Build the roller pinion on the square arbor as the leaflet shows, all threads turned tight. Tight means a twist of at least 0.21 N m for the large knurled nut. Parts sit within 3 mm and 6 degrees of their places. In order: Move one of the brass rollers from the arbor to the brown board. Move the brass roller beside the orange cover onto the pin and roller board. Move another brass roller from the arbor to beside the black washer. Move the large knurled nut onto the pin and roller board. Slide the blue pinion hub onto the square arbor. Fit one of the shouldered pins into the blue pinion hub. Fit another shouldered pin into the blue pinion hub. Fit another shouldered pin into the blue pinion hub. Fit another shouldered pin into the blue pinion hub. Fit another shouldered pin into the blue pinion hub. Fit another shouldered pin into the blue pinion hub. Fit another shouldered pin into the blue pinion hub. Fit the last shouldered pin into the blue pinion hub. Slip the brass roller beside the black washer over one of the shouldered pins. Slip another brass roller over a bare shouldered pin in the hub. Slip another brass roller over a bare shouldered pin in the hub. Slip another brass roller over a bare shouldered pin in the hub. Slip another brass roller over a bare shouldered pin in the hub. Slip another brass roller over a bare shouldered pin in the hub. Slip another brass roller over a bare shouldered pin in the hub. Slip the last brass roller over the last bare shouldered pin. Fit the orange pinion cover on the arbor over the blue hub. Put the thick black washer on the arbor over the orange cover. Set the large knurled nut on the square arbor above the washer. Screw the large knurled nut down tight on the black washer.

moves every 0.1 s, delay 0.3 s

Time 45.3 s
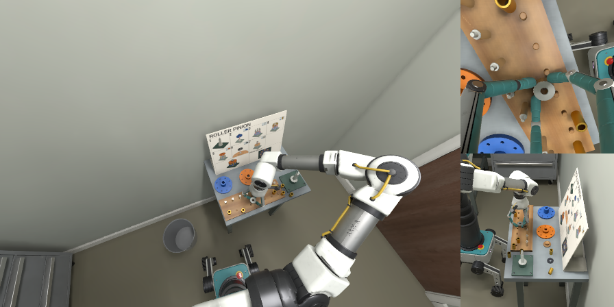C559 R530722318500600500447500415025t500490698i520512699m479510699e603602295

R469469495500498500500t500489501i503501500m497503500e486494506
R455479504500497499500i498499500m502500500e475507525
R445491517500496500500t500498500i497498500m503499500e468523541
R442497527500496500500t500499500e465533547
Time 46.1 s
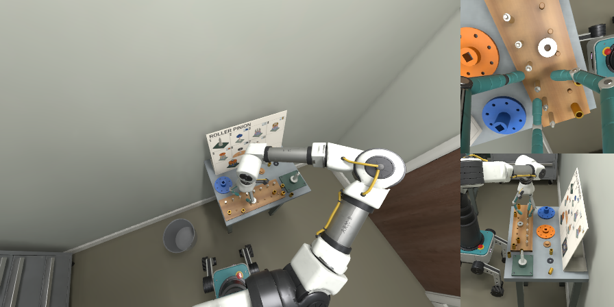C559 R511711322501600500451500413044t500472699i524514699m475514699e590606306

R460504528501498501500
R472509520e490563528
R485508511e498549518
R493505504e502535511
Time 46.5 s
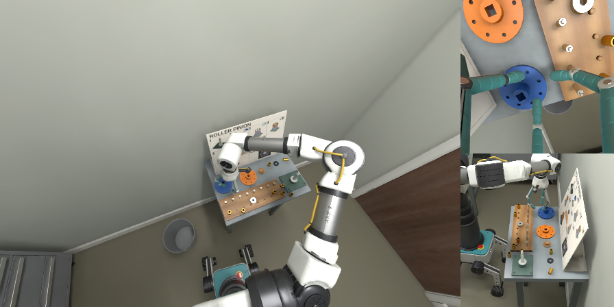C559 R495711334501600500454500411044t500472699i524514699m475514699e577616317

Re503516504
hold
hold
hold
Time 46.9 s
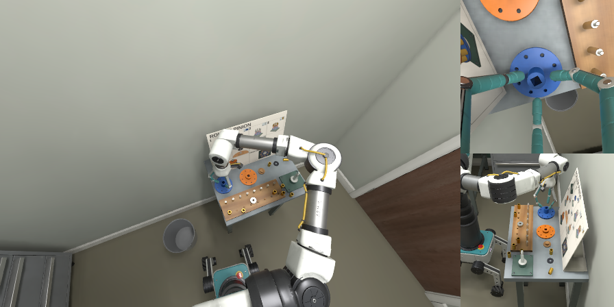C559 R490714337500600500455500411044t500472699i524514699m475514699e576628321

R499506499
R499512498
R500517498e500512503
R500517498e500513503
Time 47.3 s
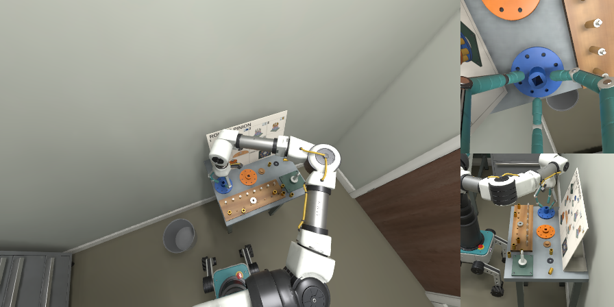C559 R489713337500600500455500411044t500472699i524514699m475514699e576628321

R500512499
hold
R499501499
hold
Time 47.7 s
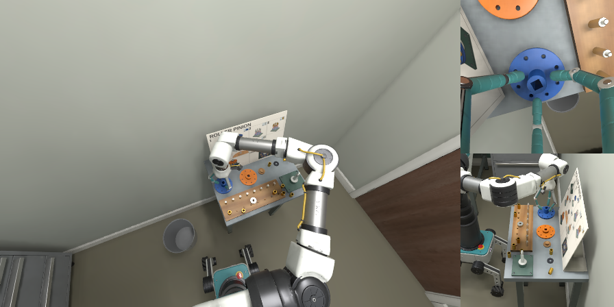C559 R490719337500600500455500411044t500472699i524514699m475514699e576632322

hold
Rt500504500i497498500m504498500
hold
Rt500504500i497498500m504498500
Rt500504500i497498500m504498500
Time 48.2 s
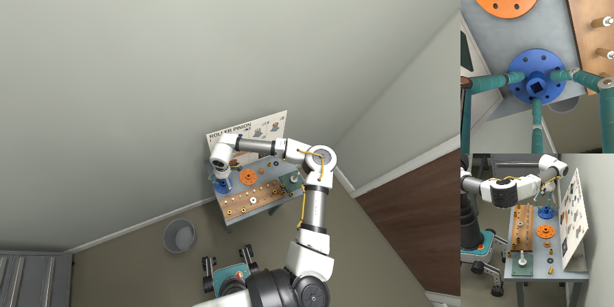C559 R489720338500600500455500411042t500473699i524514699m476514699e576632322

Rt500504500i497498500
Rt500504500i497498500m503498500
Rt500504500i497498500m503498500
Rt500499500i497498500m503498500
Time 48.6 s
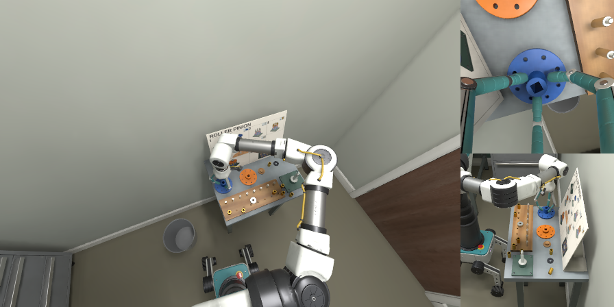C559 R489720338500600500455500411030t500479699i519511699m482511699e576632322

Ri497498500m499500500
Rt500502500i499500500m501499500
Rt500509498i492496497m509495497
Rt500511497i489494496m513493496
R501494499t500511496i486492495m515492495
R505486499t500513496i484490494m517491494e505486495
R516476500t500513496i482489493m518490493e515480490
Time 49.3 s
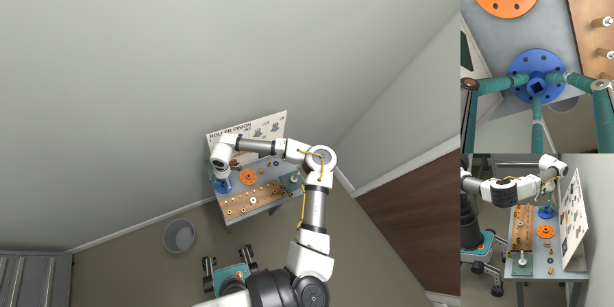C559 R489720338500600500455500411024t500481699i516509699m484509699e576632322

R531468500500501499500t500515495i479488492m520489492e527472483
R546463501t500517494i477486490m523487490e541473476
R555462502500502500500t500519493i475485489m525486489
R559462502500503500500t500518494
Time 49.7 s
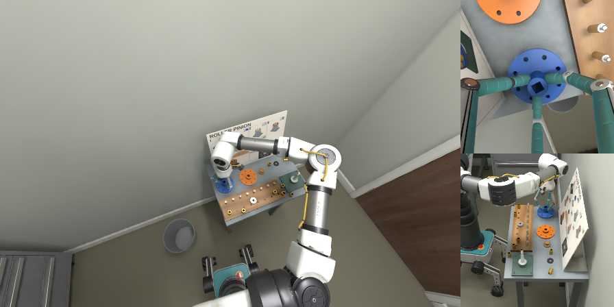C559 R494715338500600500455500411023t500482699i516509699m484509699e580626319

R560463502m525487490
R561463502499503499500e550500469
R561463502499503499500e548503468
R561462502500503499500e546508468
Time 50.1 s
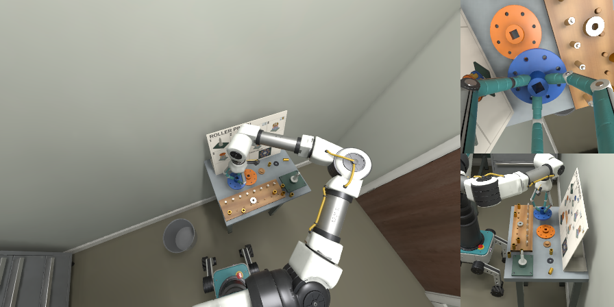C559 R512703339500600501452500412023t500483698i516509699m485509699e596620310

R560462502500503499500
R560463502500503499500
R560463502500503499500
R560463502500503499500
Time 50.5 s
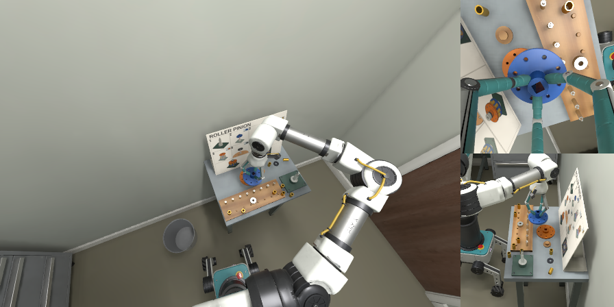C559 R532691340500600500449500414022t500483698i516509699m485509699e611621299

R561463501500503499500e529511471
R561463502500503499500m525488489e525512474
R561462502500504499500e522512476
R561465502e519511478
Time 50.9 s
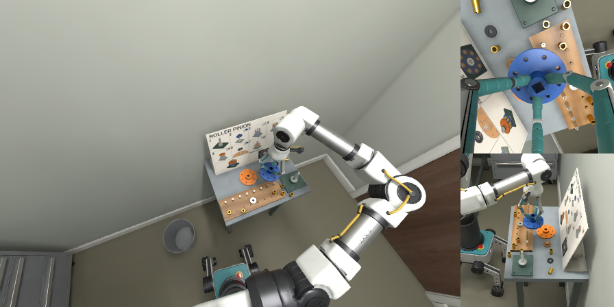C559 R551680342500600500446500416022t500483698i516509699m485509699e622623289

R562468502500503499500e517505476
R558486502500503499500e517505475
R550511501500503499500e518512475
R536536500e517523481
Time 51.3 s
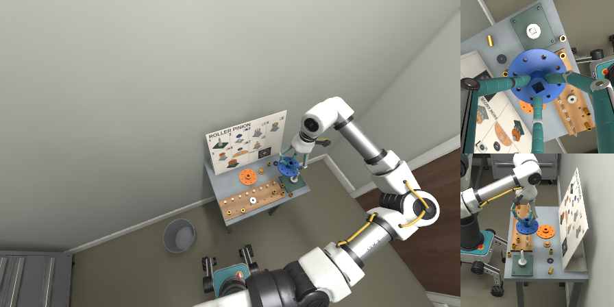C559 R571669343500600500444500417022t500483698i516509699m485509699e628627281

R520552500500502499500
R508553499
R501544498500502500500
R499530498
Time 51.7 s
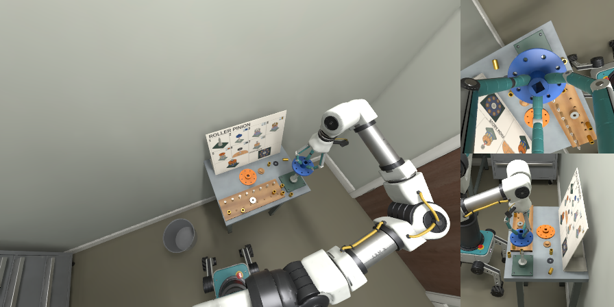C559 R585677344500600500441500419022t500483698i516509699m486509699e633632275

Ri474487489
hold
hold
hold
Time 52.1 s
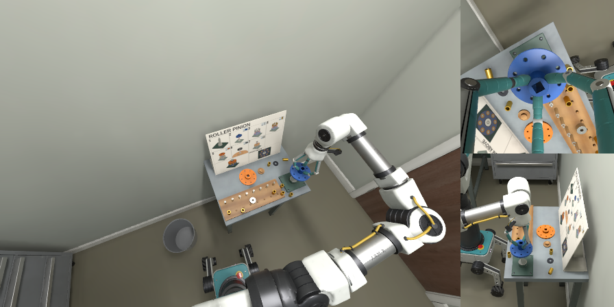C559 R585690344500600500440500420023t500483698i516509699m485509699e635637273

R499504499
R499510500500501500500
R499514500
R499513500500502500500
R499508499t501517495i474486489m526489490
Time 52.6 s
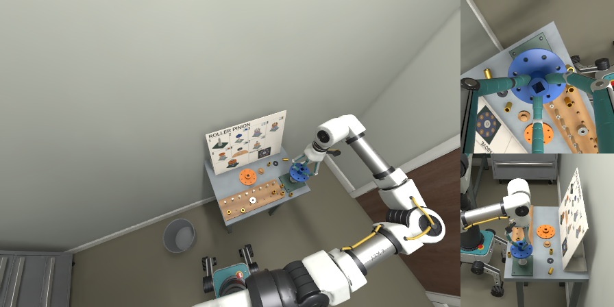C559 R585691344500600500440500420022t500483698i516509699m485509699e635637273

hold
hold
hold
R499498499
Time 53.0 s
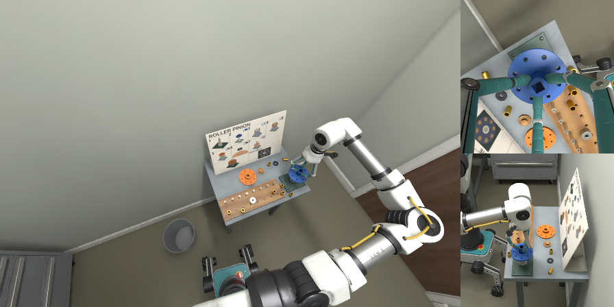C559 R585695344500600500438500421023t500483698i516509699m486510699e636639272

hold
R499499499
R499501499
R499504499
R499505499
R499505498
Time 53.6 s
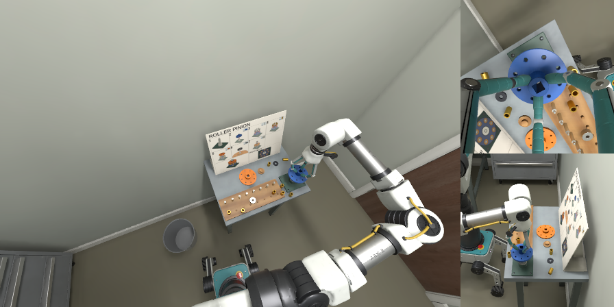C559 R585696344500600500438500421023t500483698i516509699m486510699e636639273

R499503498
Rt501516495i473487489m525487490
hold
hold
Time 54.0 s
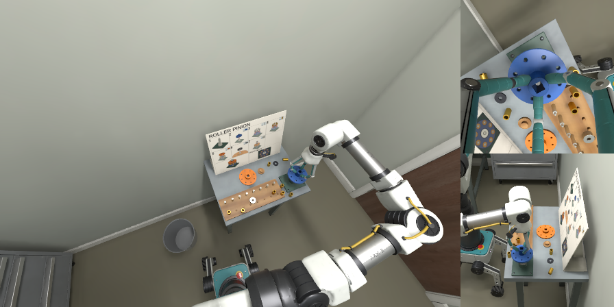C559 R585698344500600500438500421023t500483698i516509699m486510699e636639272

Rt501516495i473486488m525488489
hold
R499502499
R499509499
R499517499
R499523499
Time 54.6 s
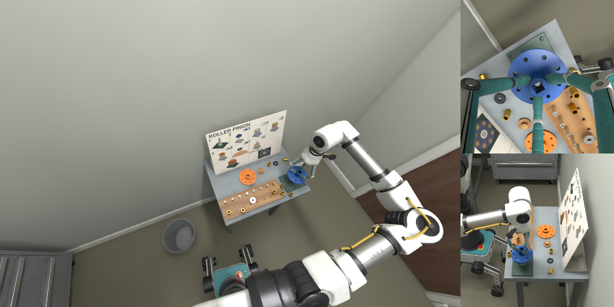C559 R585698344500600500438500421023t500483698i516510699m485510699e636639272

R499525498
R499523498t501516495
R499518498t501516495
Rt501516495m525489490
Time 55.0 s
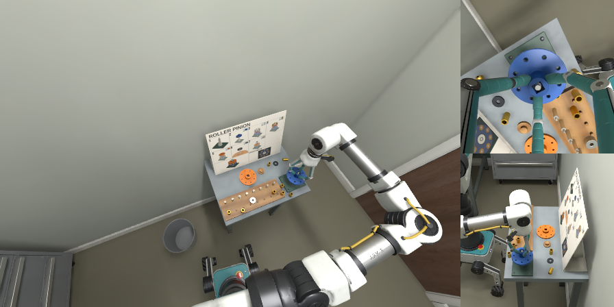C559 R585704344500600499438500421023t500483698i516510699m485510699e636641272

Rt501516495i472486488
Rt501516495
Rt501516495
Rt501516495
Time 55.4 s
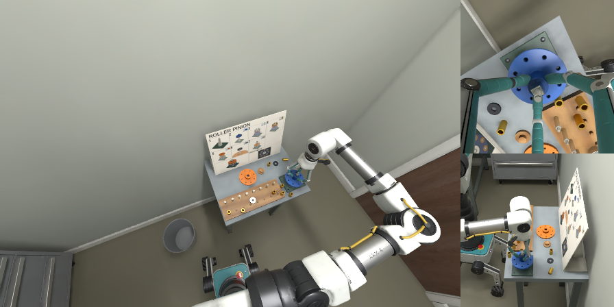C559 R585711344500600500438500421023t500483699i516509699m485509699e637642272

R499499499t501516495
R499501499t501516495
R499503499t501516495i473487488m524489490
Rt501516495
R499501498t501516495
R499498499t501516495
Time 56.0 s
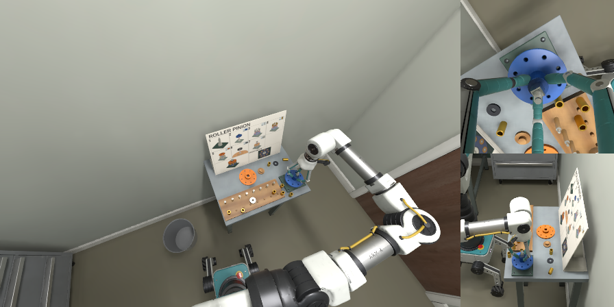C559 R585711344500600500438500421023t500483699i516510699m485509699e637642272

Rt501516495
Rt501516495
Rt501516495
Rt501516495
Rt501516495
Rt501511497i481491493m517493494
Rt500503499i494497498m505498498
R499498498t500499500i501500500m499500500
R499497498t500499500i501501500m499501500
R499494498t500498500i501501500m499501500
R499486499t500498500i501501500m498501500
R497475498t500494500i505503500m494503500
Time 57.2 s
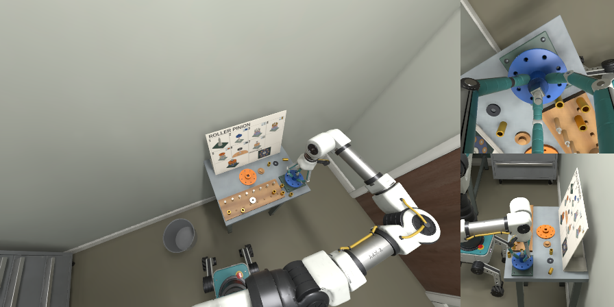C559 R585711344500600500438500421027t500481699i518510699m483510699e637642272

R487462496t500493500i506503500m493503500
R474458493
R457474489501501499500t500497500
R444498486
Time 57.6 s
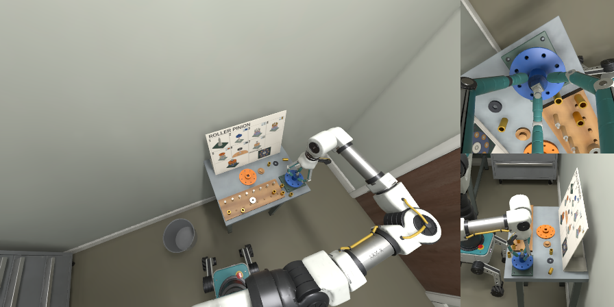C559 R584705344500600500438500421038t500475699i522513699m478513699e636641272

R439520484e484484523
R443530485500501500500e484490524
R456531488500501501500
R470526491
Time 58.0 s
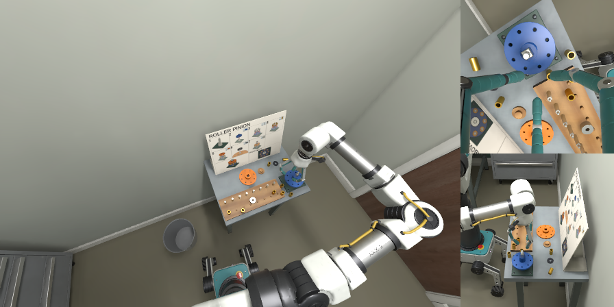C559 R569701341501600501438501422043t500472699i524514699m476514699e632633278

R484516494
hold
R498502498
hold
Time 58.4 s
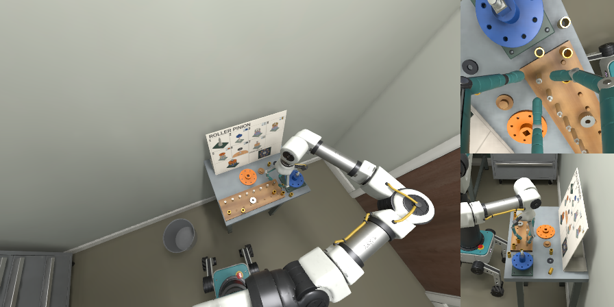C559 R558710338501600500437501422043t500472699i524514699m476514699e628631284

hold
R499500499
R499505499t500505500i496497500m505497500
R499512500t500510500i491495500m509495500
